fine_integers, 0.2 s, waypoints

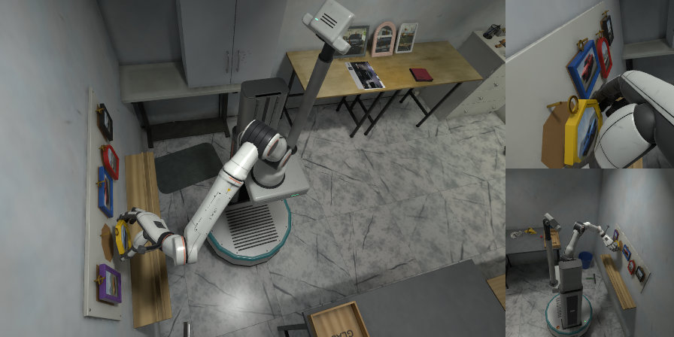R 260 -644 391, -3 -76 -65, -100 4 0, 120, tips 21 -3 178, 30 138 178, 6 138 178, -17 135 173, -40 136 151. Base. Camera 642 -406 1419, -46 25 -85, 29 95 12
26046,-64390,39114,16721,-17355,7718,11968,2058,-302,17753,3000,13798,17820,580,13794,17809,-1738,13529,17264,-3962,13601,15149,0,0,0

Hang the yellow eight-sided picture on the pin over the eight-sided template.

26026,-64377,39143,16713,-17312,7787,10477,2258,3250,17877,2954,11442,18098,572,12661,17816,-1741,13511,17266,-3966,13641,15080,-4,-10,0
